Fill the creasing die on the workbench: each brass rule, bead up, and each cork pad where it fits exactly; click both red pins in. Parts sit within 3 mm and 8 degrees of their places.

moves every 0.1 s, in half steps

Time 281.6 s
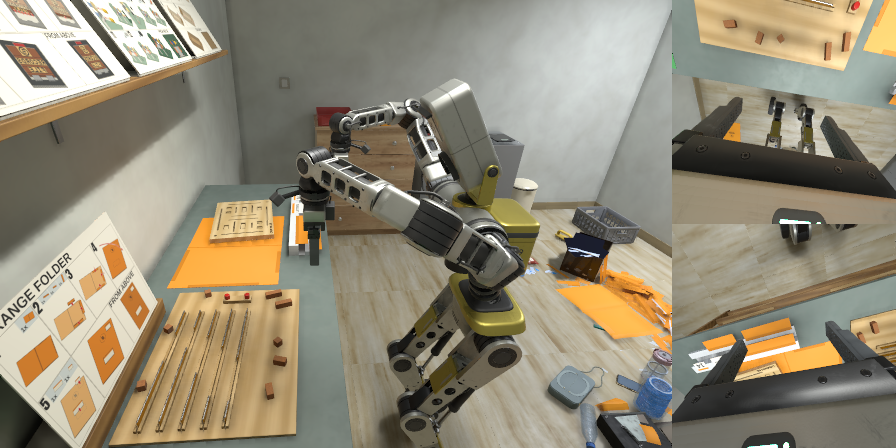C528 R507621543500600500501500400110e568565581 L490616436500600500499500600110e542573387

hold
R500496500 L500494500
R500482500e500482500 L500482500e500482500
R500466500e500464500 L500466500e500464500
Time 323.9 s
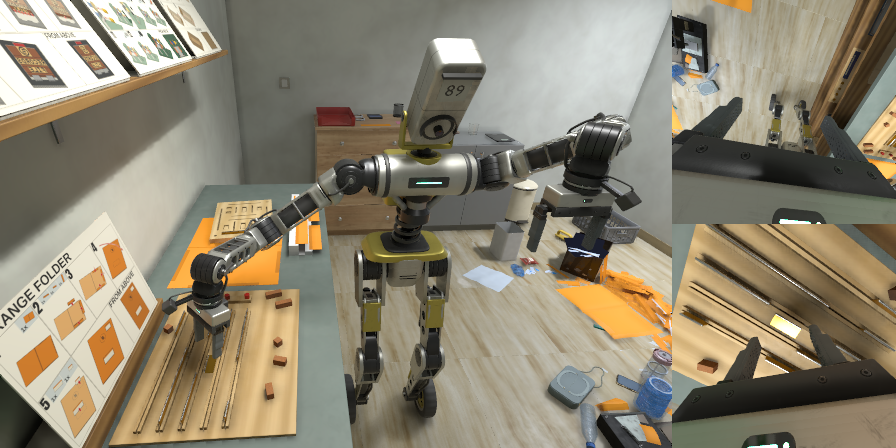C528 R424672411489599489429500571068e451634485 L615595406500600500400500491110e659552462

R500512503507556490500e495484481
R500512503507556490500e498488481
R498512501504556489500
R500512500504554489500e505496481
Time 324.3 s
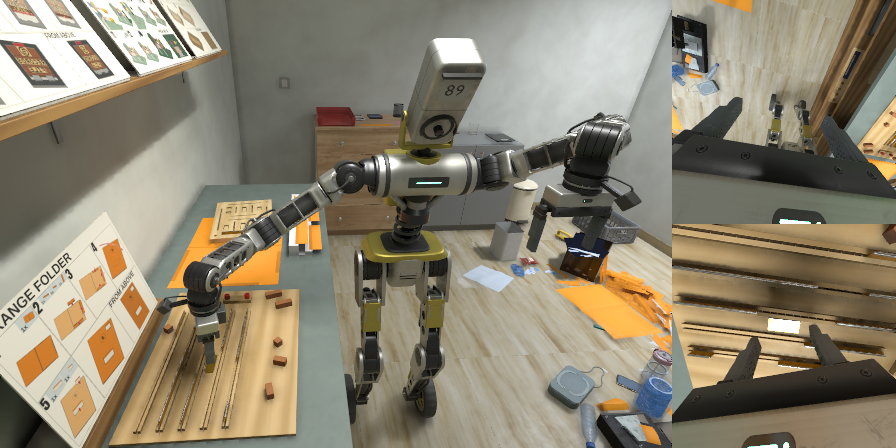C528 R424675411493600497464500593068e451631480 L615595406500600500400500491110e659552461

R501510502504546489500e500492487
R500506500501538492500e498494491
R502504499499524496500
R502502499500510497500
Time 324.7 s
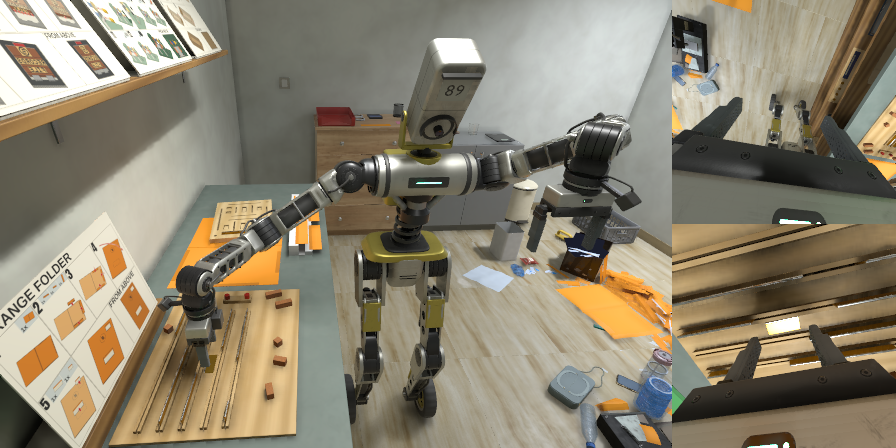C528 R424676411499600500492500600068e451631478 L615595406500600500400500491110e659552461

R500500500500504500500
R500500500500502500500
hold
hold
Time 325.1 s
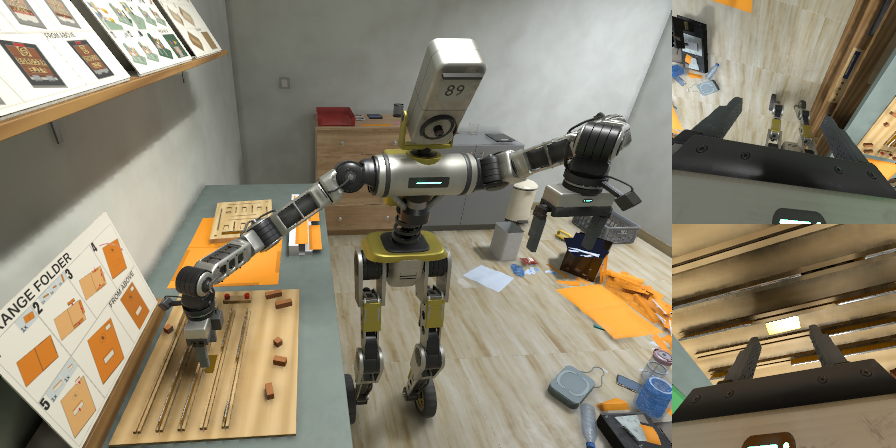C528 R424676411500600500494500600068e451631478 L615595406500600500400500491110e659552461

R499514498
R499526498
R500532500500498500500
R500530500
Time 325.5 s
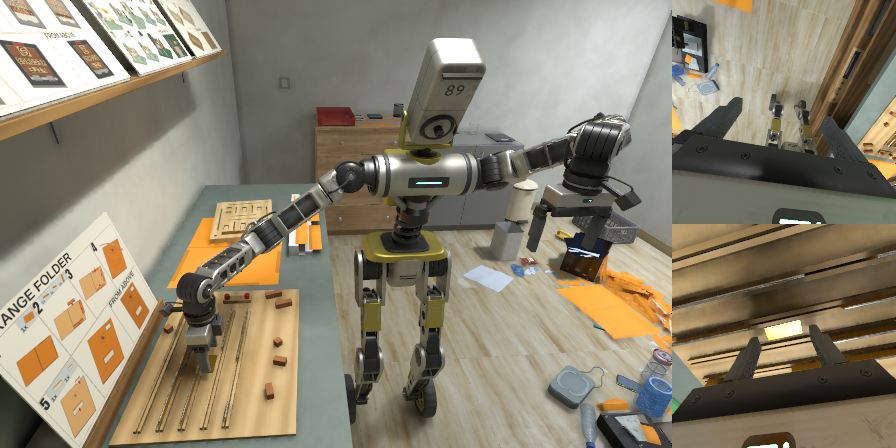C528 R424682411500600500493500600068e452632478 L615595406500600500400500491110e659552461

R500530500
R500526500
R500516500
hold
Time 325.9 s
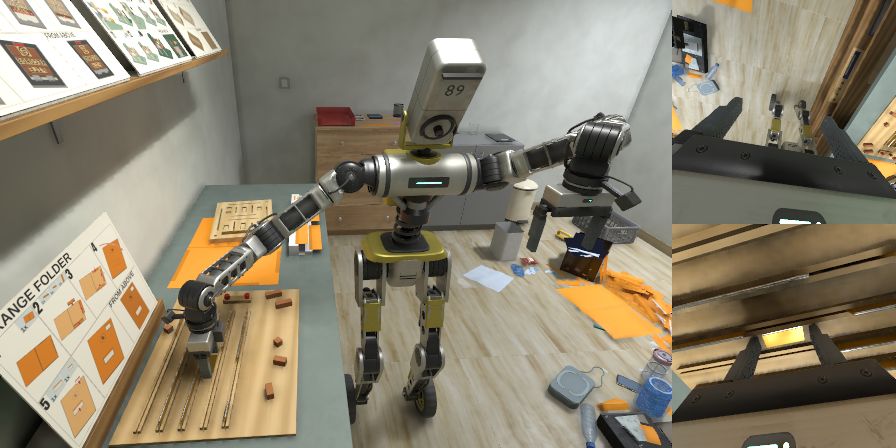C528 R424686411500600500493500600068e453633477 L615595406500600500400500491110e659552461

hold
R500500500500500500495
hold
R500500500500500500495
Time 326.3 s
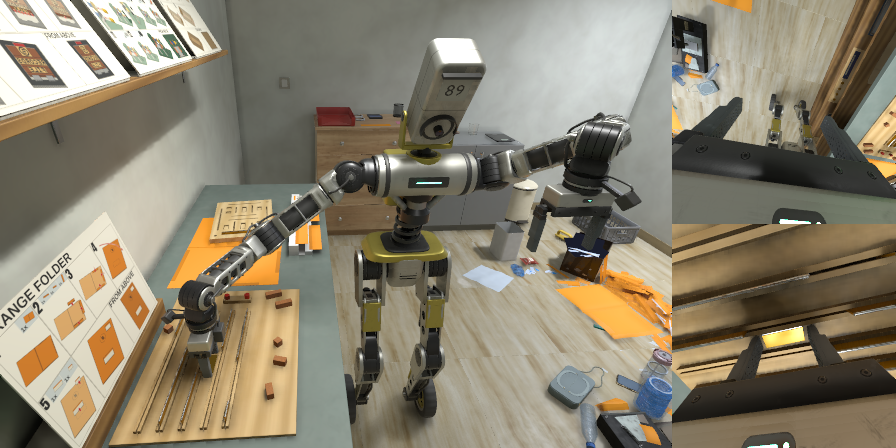C528 R424686411500600500493500600057e453633477 L615595406500600500400500491110e659552461

hold
R500500500500500500495
hold
R500500500500500500495
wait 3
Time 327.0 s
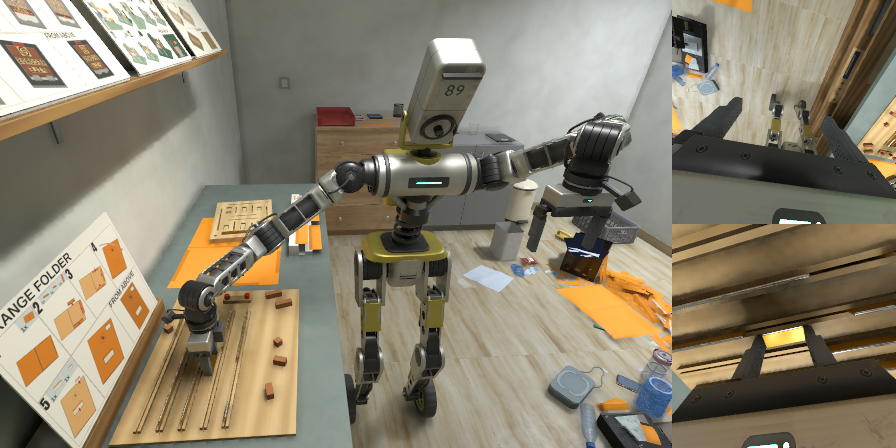C528 R424686411500600500493500600054e453633477 L615595406500600500400500491110e659552461

R499476498
R501452502500496500500
R509438511500478500500
R520444523502458499500e483486531
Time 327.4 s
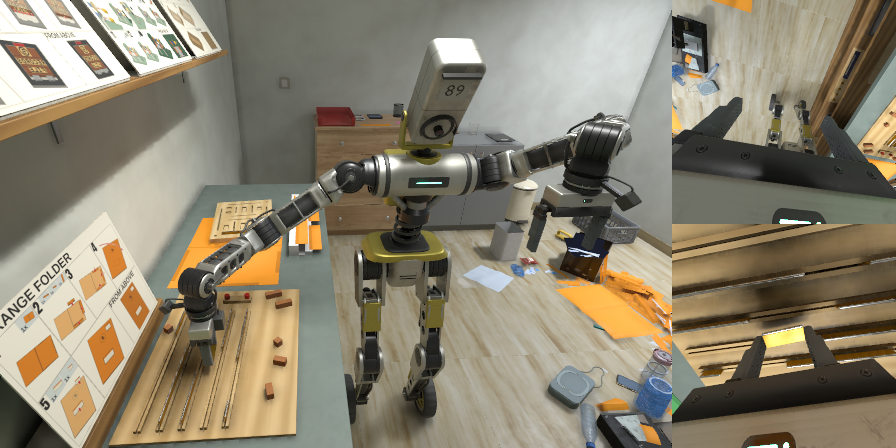C528 R426676412499600500482500598054e450630479 L615595406500600500400500491110e659552461

R531464537502446499500e484494548
R543486550500442500500e478490567
R548496556500440500500e478484573
R550498555500440497500
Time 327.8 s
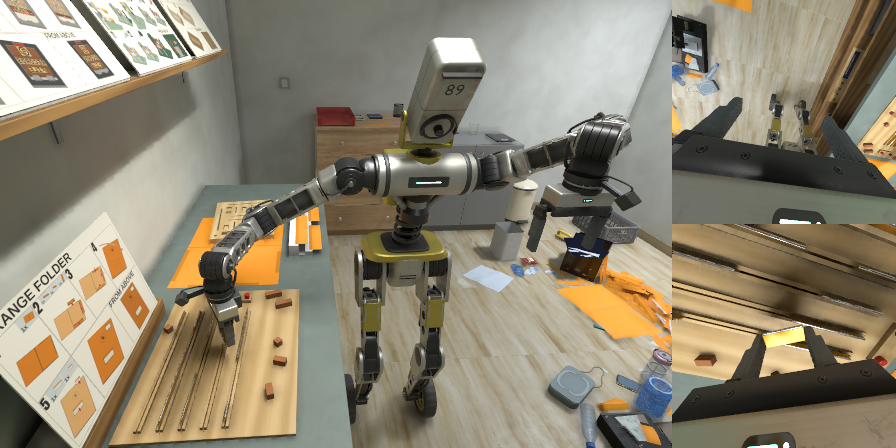C528 R435673423499600500442500582054e446628492 L615595406500600500400500491110e659551461

R550502555500440497500
R550502555502440499500
R549500558502440499500
R548500556502440499500e498490557
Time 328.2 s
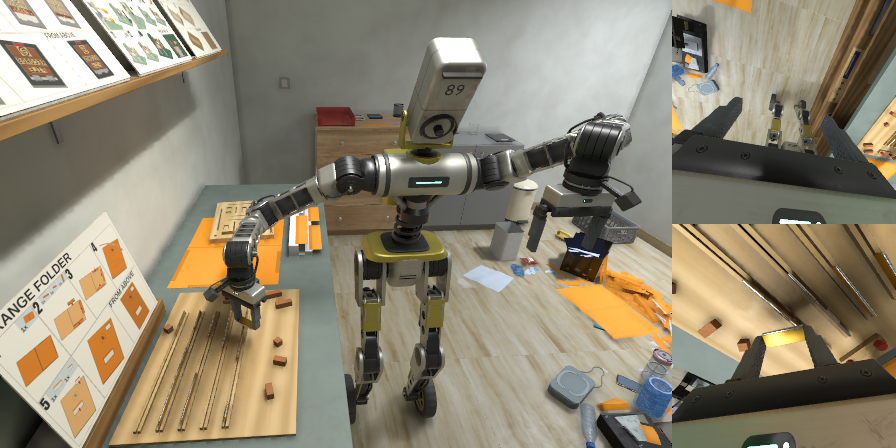C528 R445673435500600500413500549054e446629505 L615595406500600500400500491110e659551461

R550504555500440500500e500488556
R547510552500440500500
R537530542502440499500
R525550529502444499500
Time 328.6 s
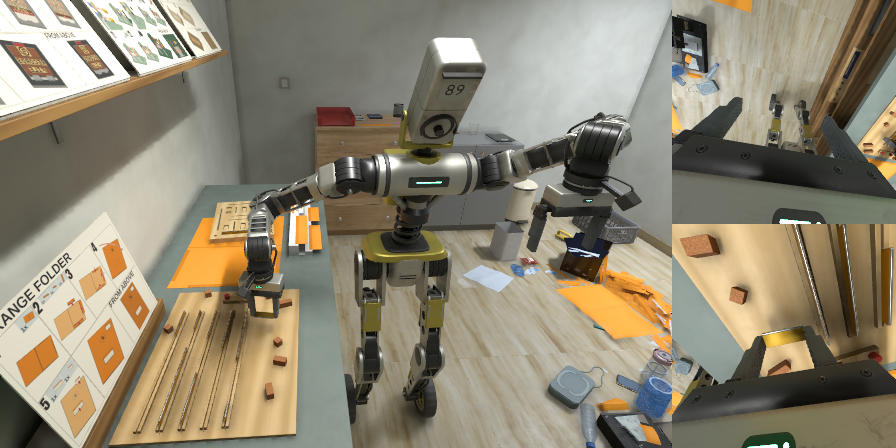C528 R454677445500600500400500506054e447627516 L615595406500600500400500491110e659551461

R513558513500462500500
R504552505500484500500
R500530500500496500500
R500510500
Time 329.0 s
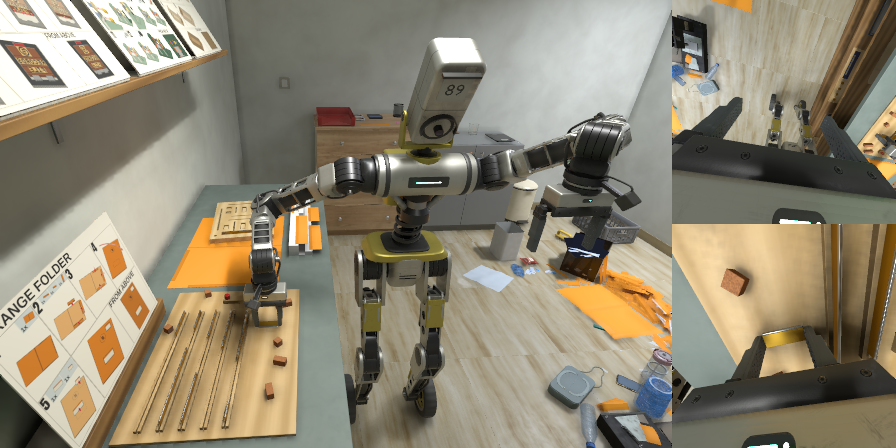C528 R455686446500600500400500493054e447628517 L615595406500600500400500491110e659551461

hold
hold
R500500500500500500511
hold
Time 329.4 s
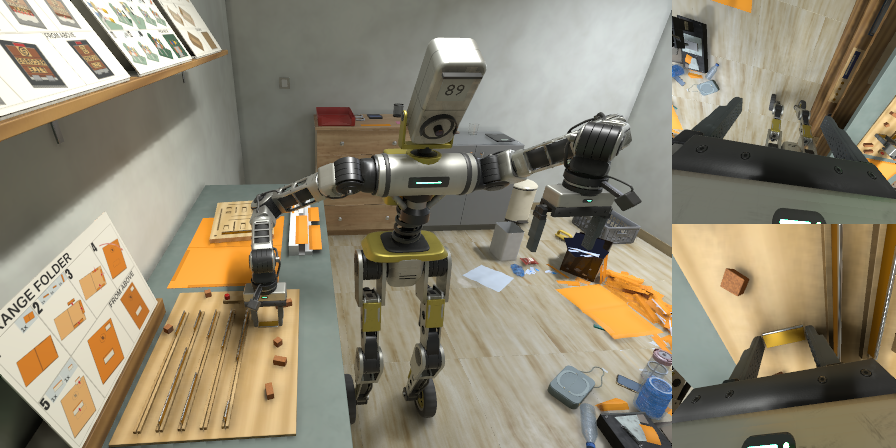C528 R455686446500600500400500494066e448628518 L615595406500600500400500491110e659551461

hold
hold
R500498500
R500488500
R500478500500504500497
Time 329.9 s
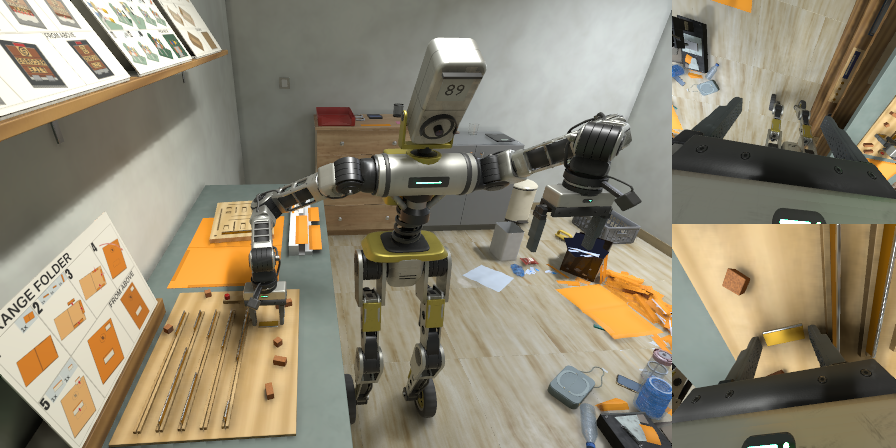C528 R455684446500600500400500494065e447628518 L615595406500600500400500491110e659551461

R500484500500520500500
R500494500500536500496
R499498498500552500500
R499498498500560500495
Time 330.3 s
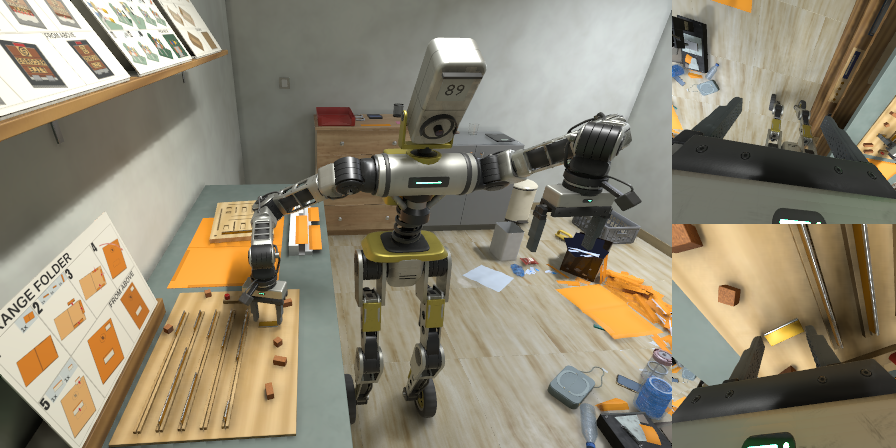C528 R455683446500600500403500524053e449630518 L615595406500600500400500491110e659551461

R500500500500562500500
R500500500500564500496
R500500500500564500500
R500498500500564500496
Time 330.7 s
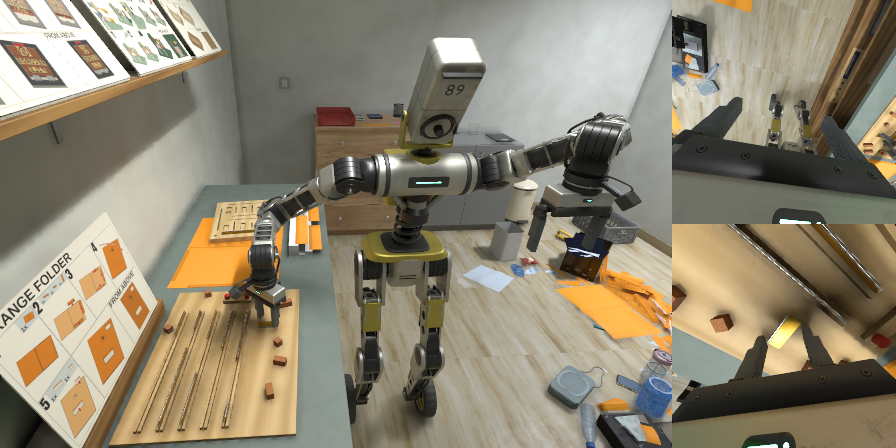C528 R455683446500600500424500565045e452635518 L615595406500600500400500491110e659551461

R500498500500564500500e502504499
R500498500500564500496
R500498500500562500500e497496500
R502500499500562500497e496494498
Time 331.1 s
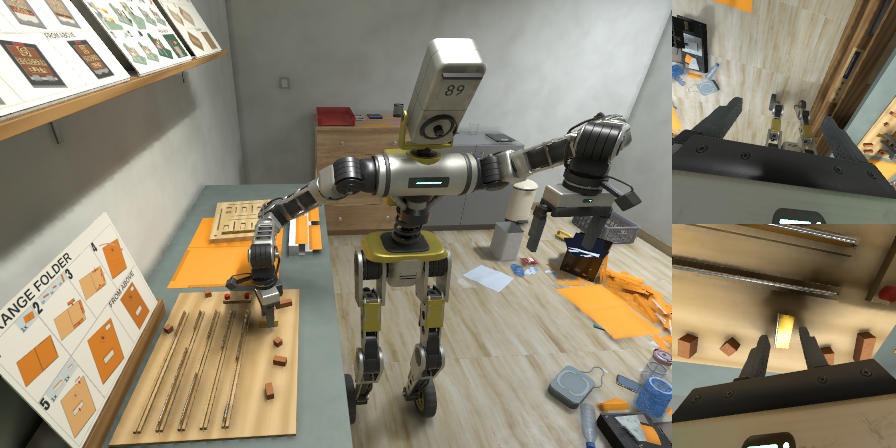C528 R455682446500600500462500592038e452636518 L615595406500600500400500491110e659552461

R500500500500556500500
R500500500500546500500e502502499
R500498500500530500500e493490498
R500500500500514500500
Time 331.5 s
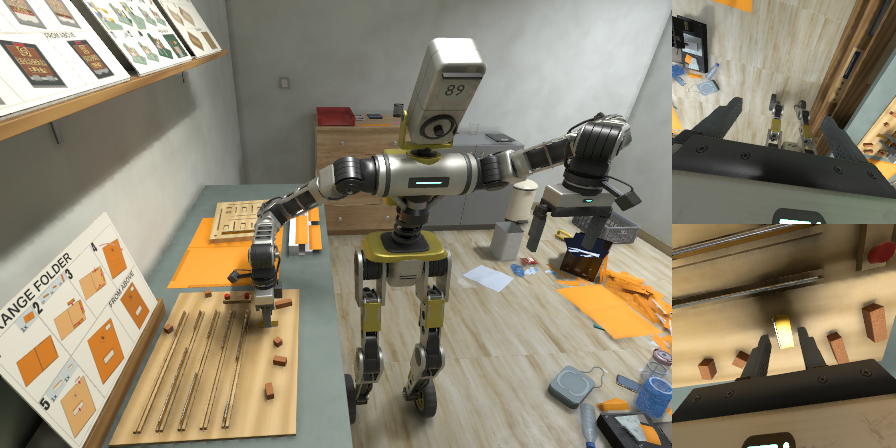C528 R455682446500600500490500600038e452635517 L615595406500600500400500491110e659552461

R500500500500506500500e494492499
hold
hold
hold
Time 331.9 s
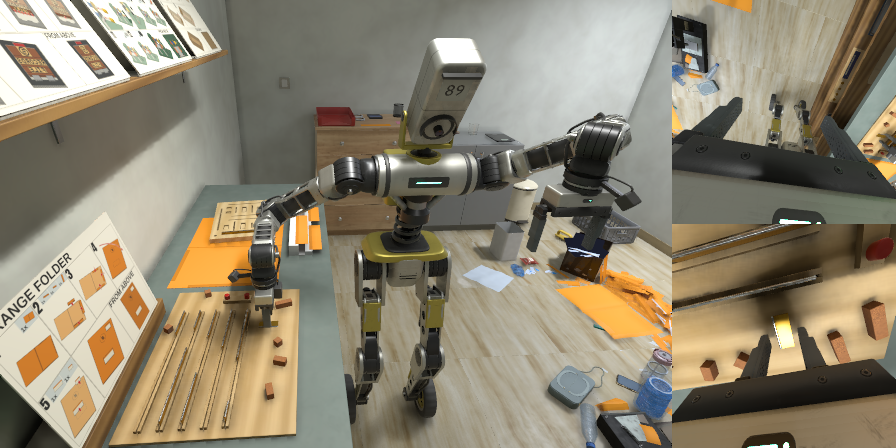C528 R455682446500600500492500600038e451634517 L615595406500600500400500491110e659552461

R500516500
R500528500
R500522500
hold
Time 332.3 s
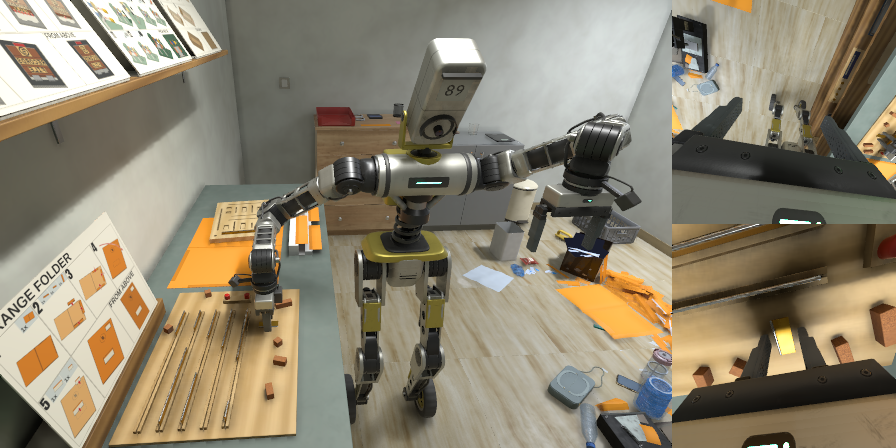C528 R455686446500600500492500600038e452635518 L615595406500600500400500491110e659552461

hold
R500500500500500500496
hold
R500500500500500500496
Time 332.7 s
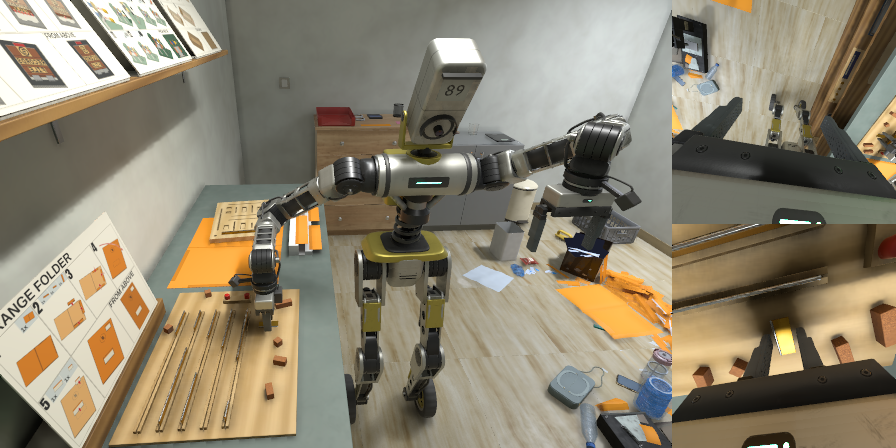C528 R455686446500600500492500600034e452635518 L615595406500600500400500491110e659552461

hold
R500500500500500500496
hold
R500500500500500500496
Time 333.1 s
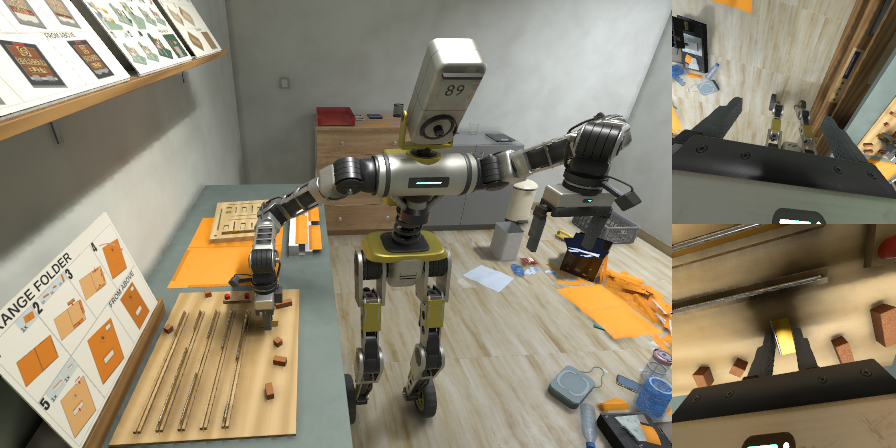C528 R455686446500600500492500600026e452635518 L615595406500600500400500491110e659552461

hold
R500500500500500500496
hold
R500500500500500500496
R500500500500500500505
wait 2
R500480500
R500456500
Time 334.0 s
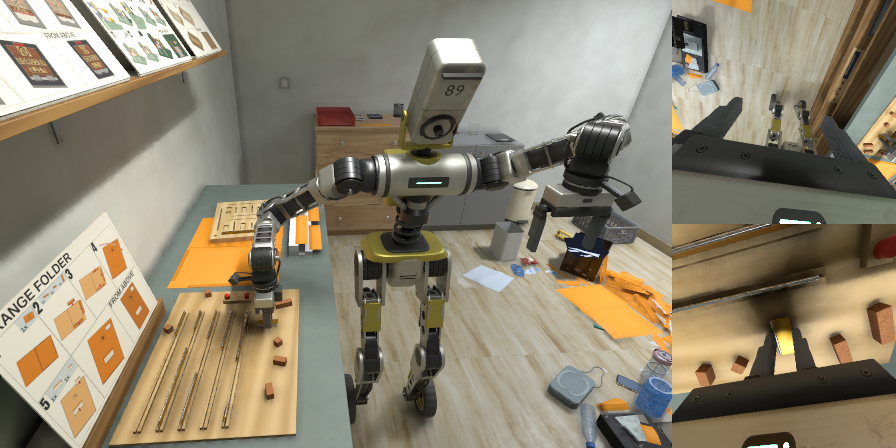C528 R455683446500600500492500600023e452635518 L615595406500600500400500491110e659552461

R498438501e485478494
R498430501e474458492
R500424500e467444493
R500426500e468442492
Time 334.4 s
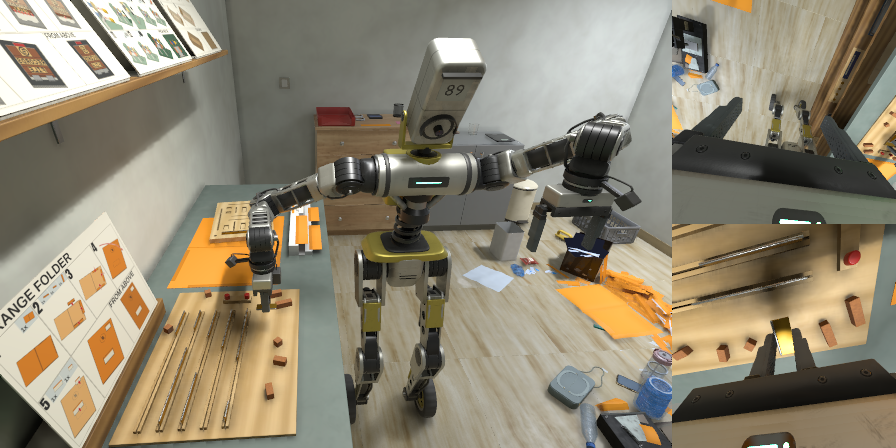C528 R455668446500600499492500600023e447627517 L615595406500600500400500491110e659552461

R500434500e476450491
R502444499499500498500
R501462494488498497500
R497476490474496492500
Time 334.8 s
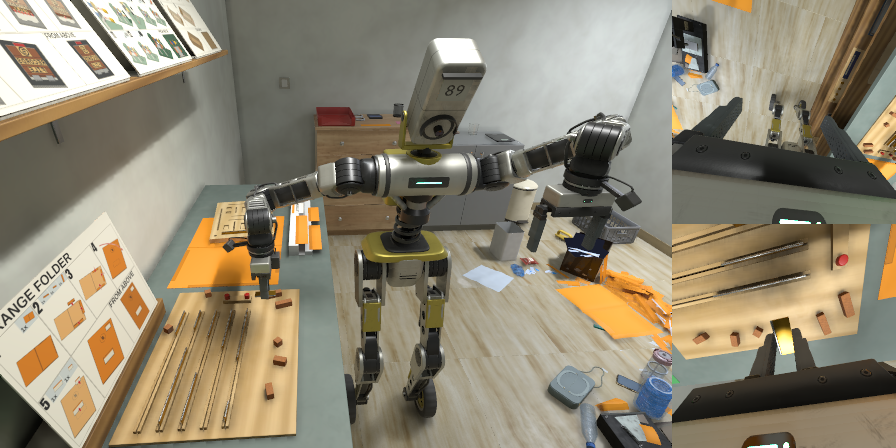C528 R455658445502600493491507599023e444622516 L615595406500600500400500491110e659552461

R496478488461496489500
R496474485453496488500
R497470482450494488500
R497468482450494488500
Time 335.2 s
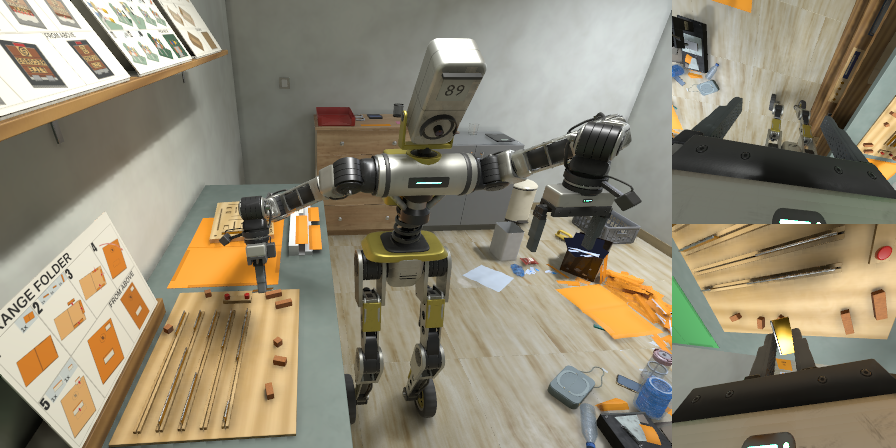C528 R454652442511591461489540591023e453633526 L615595406500600500400500491110e659552461

R496468485450494488500
R496468485449494486500
R496466485451494485500
R496466485452496486500
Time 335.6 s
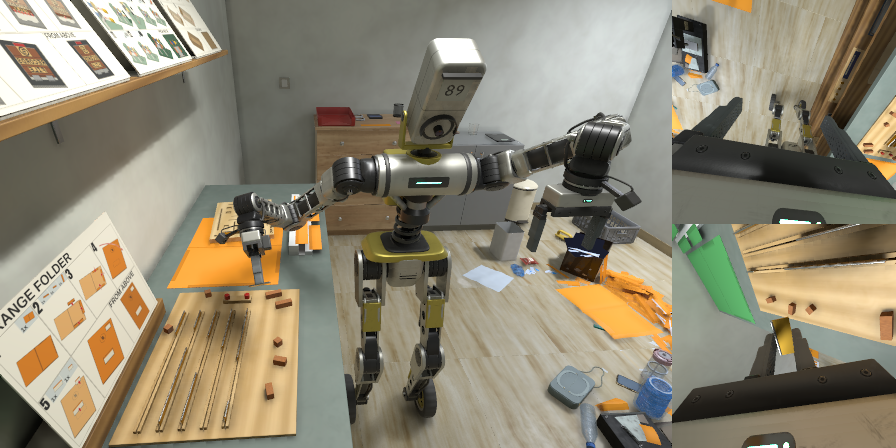C528 R453644439522569431491571570023e466644531 L615595406500600500400500491110e659552461

R496464488450496488500
R496464488449494486500
R496464491449494486500
R496462491450494488500
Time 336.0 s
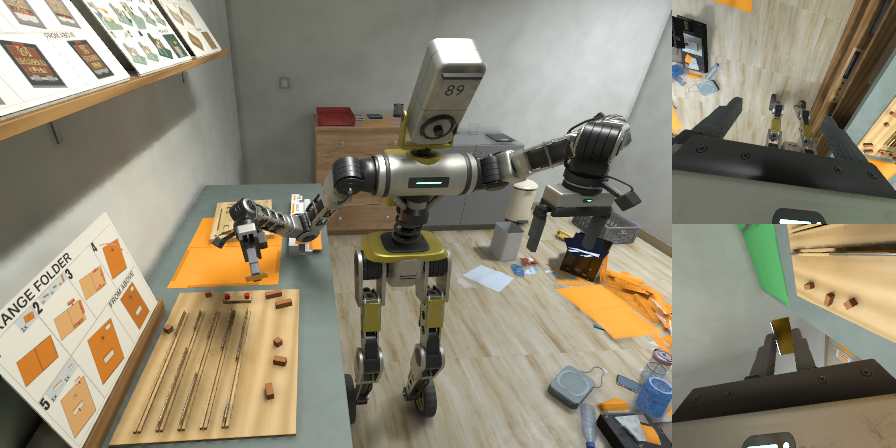C528 R453638437529541414497590542023e477654529 L615595406500600500400500491110e659552461

R497460492450494488500
R495460494452494486500
R495462494452494486500
R495462494449494486500
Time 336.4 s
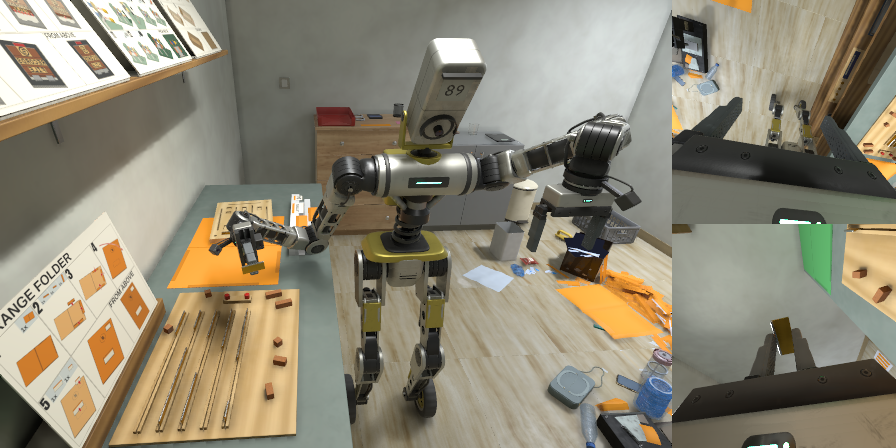C528 R452629435536505407504600507023e485660521 L615595406500600500400500491110e659552461

R495462496449494486500
R494462499452494486500
R494466499459496489500
R494474499466496491500
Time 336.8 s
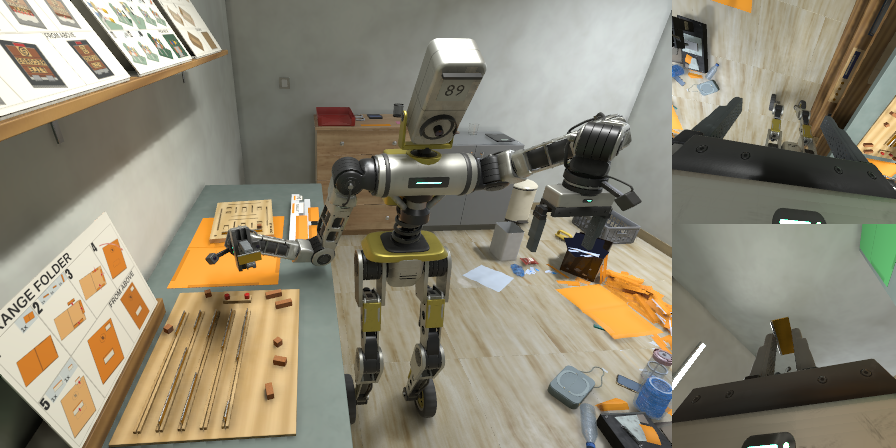C528 R450621435538466414515594470023e491665510 L615595406500600500400500491110e659552461

R497484500478498494500
R500492500
R500496500497500500500
hold
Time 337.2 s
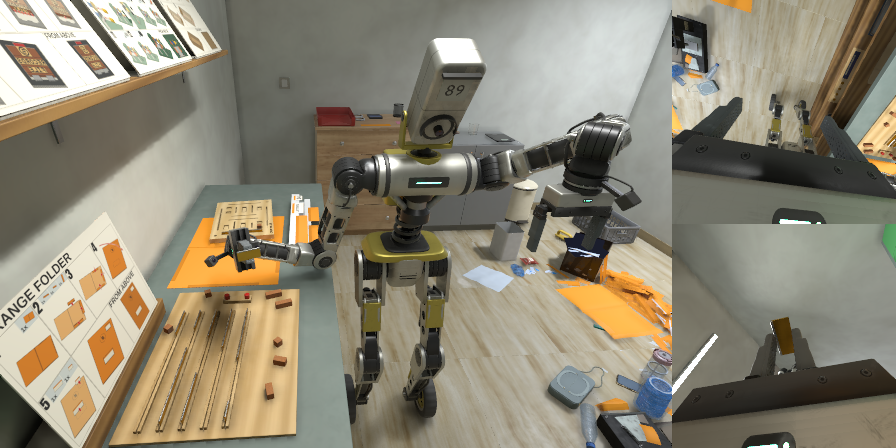C528 R450619435538459417517591463023e492666507 L615595406500600500400500491110e659552461

hold
R500500500
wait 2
R500500500500500500510
R500500500500500500507
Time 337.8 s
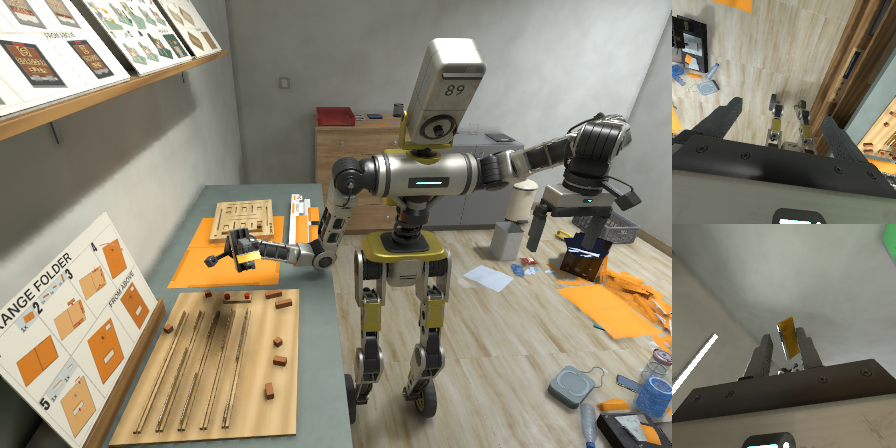C528 R450619435538459417517591463032e492665507 L615595406500600500400500491110e659552461

hold
hold
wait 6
R500500500500500500470
hold
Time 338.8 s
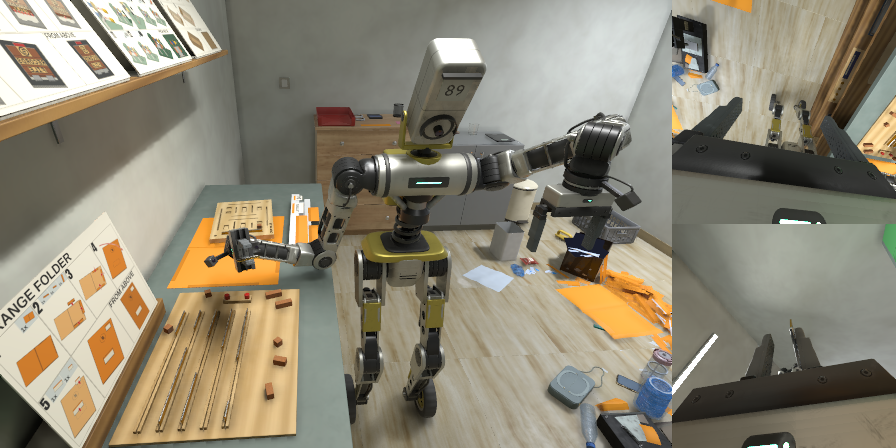C528 R450619435538459417517591463019e492665507 L615595406500600500400500491110e659552461

hold
hold
hold
hold
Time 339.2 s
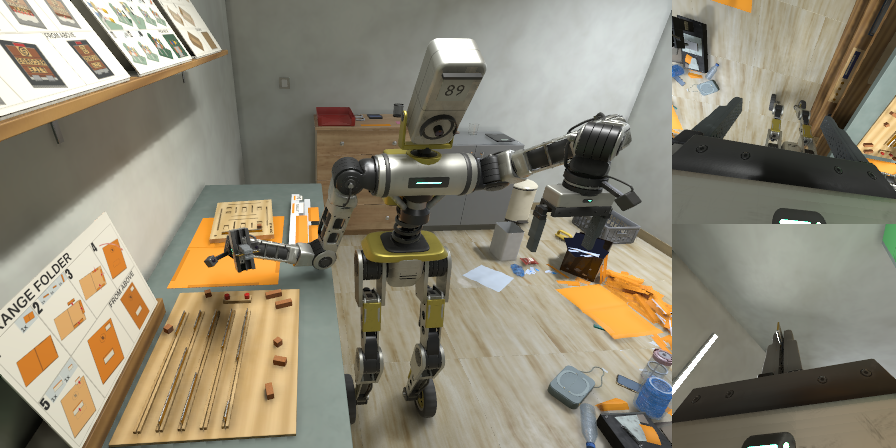C528 R450619435538459417517591463002e492665507 L615595406500600500400500491110e659552461

R500512500514504499500e504500512
R502524499527508499500
R503536500540510500500
R506544501547512499500
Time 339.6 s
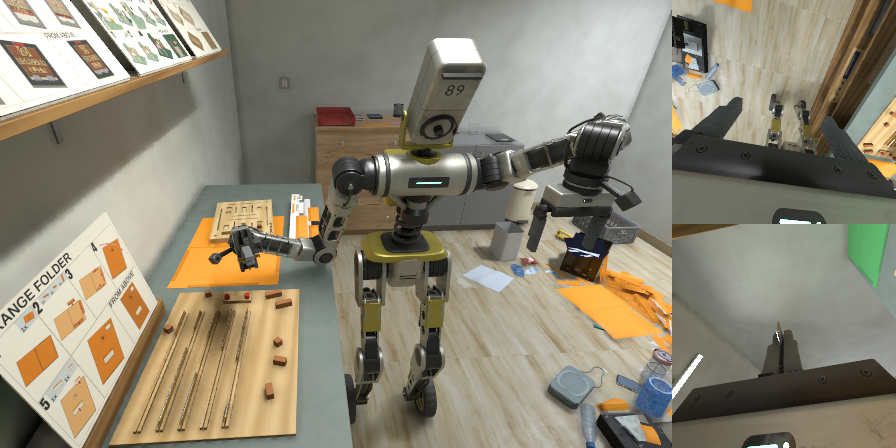C528 R450625435533479408516597484002e492665513 L615595406500600500400500491110e659552461

R504546502552514498500
R504546502552514498500
R502546503551514501500e485478552
R504548505551514501500
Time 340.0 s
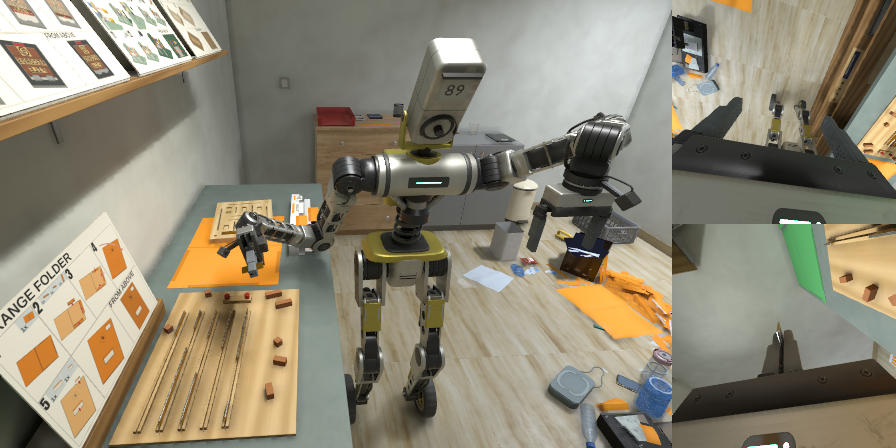C528 R451635435522515404516597519002e490661526 L615595406500600500400500491110e659552461

R503546508550514499500
R503546508552514498500
R504546509553514500500
R503546510553514500500
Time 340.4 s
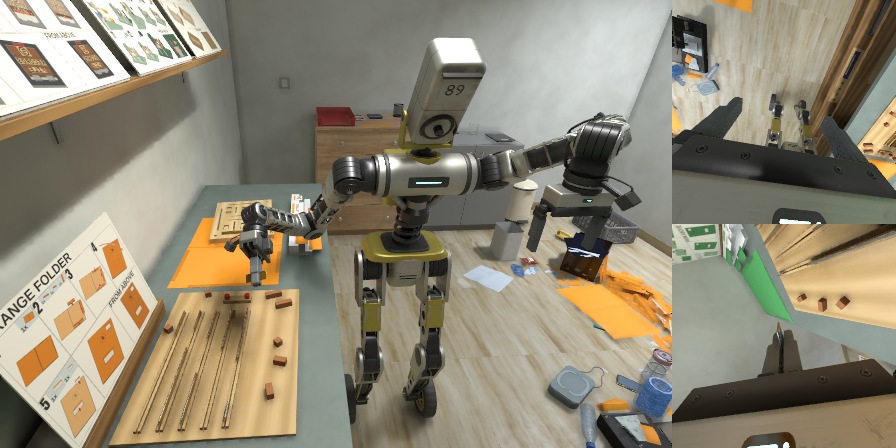C528 R452645437513551415520583552002e483654534 L615595406500600500400500491110e659552461

R504544512550516499500
R504544512550516499500
R505542514552514498500
R505542514552512498500
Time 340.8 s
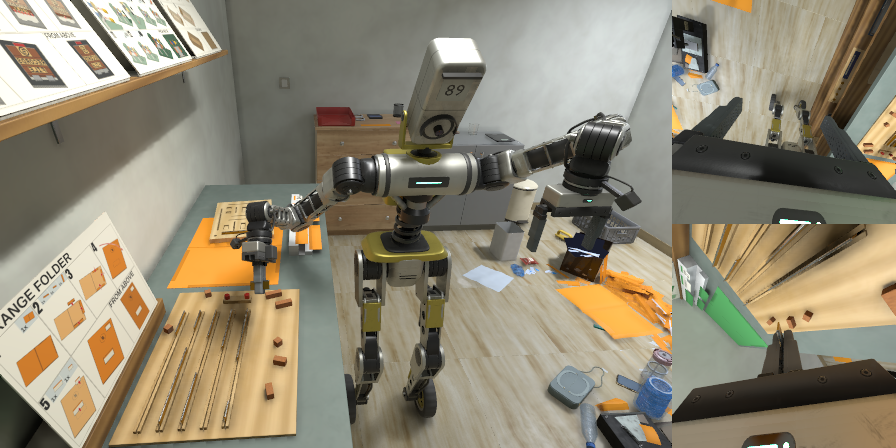C528 R453654440505579438528558576002e471646534 L615595406500600500400500491110e659552461

R507542515552514498500
R505540516552514498500
R505538516553514500500
R505536516553514500500e437450450
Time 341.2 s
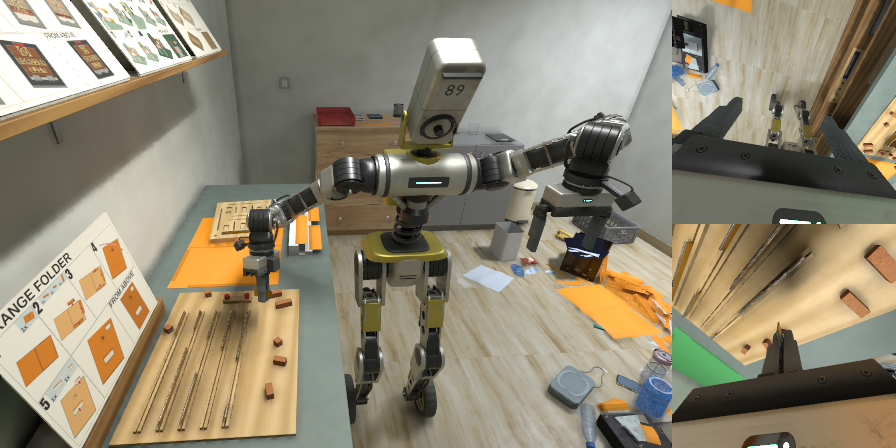C528 R454663443501596472537525589002e457638526 L615595406500600500400500491110e659552461

R506536518552514498500e434430450
R506538518547514499500e437420450
R504556512530508500500e464450470
R502574503e493490490
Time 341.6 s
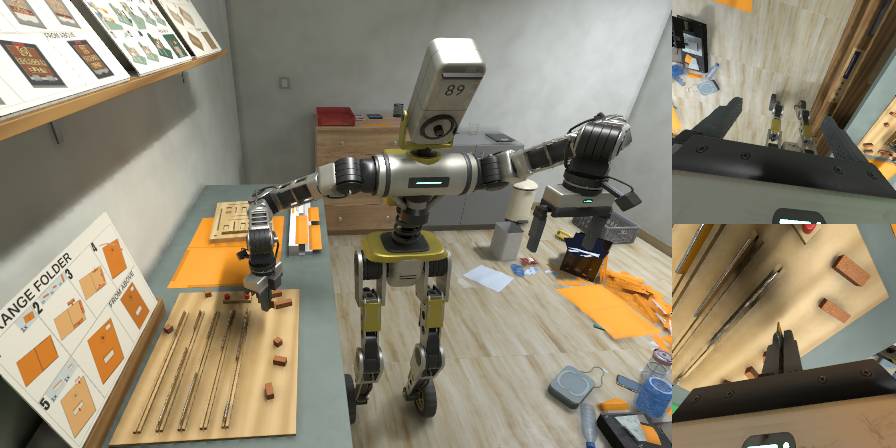C528 R455674446500600501544500590002e446625517 L615595406500600500400500491110e659552461

R501570502
R500554500
R500538500500500500500
R502528499
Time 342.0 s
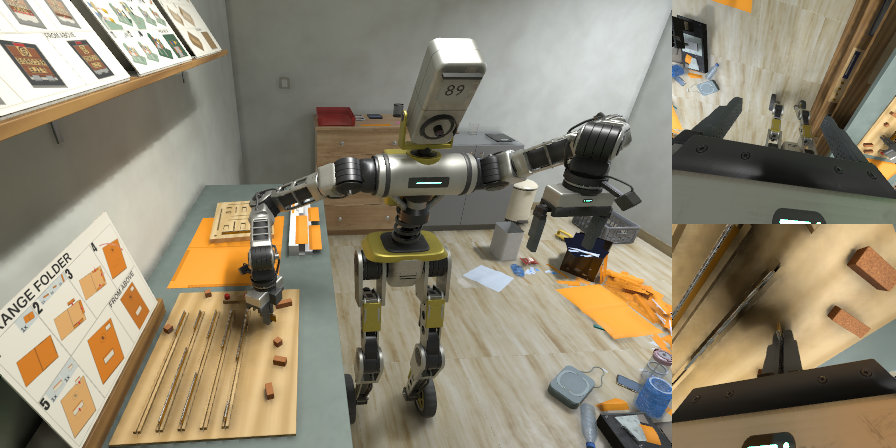C528 R455685446500600501544499590002e447626517 L615595406500600500400500491110e659552461

R502516499
hold
hold
hold
R500500500500500500510
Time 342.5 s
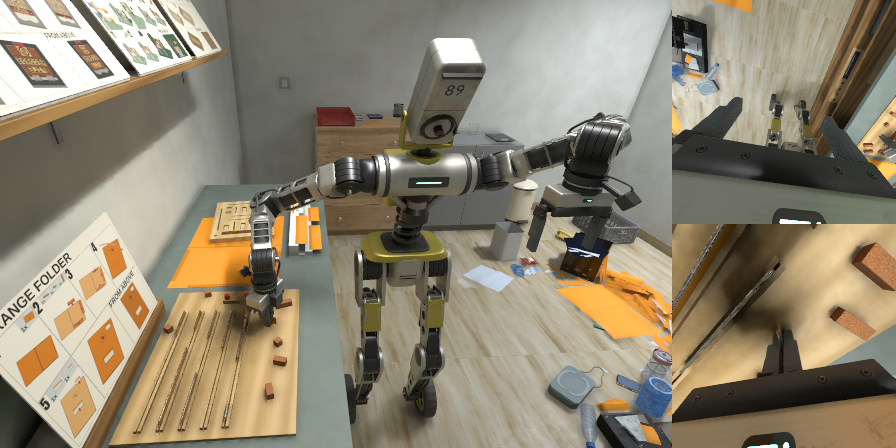C528 R455686446500600500544500590002e447627517 L615595406500600500400500491110e659552461

hold
hold
hold
hold
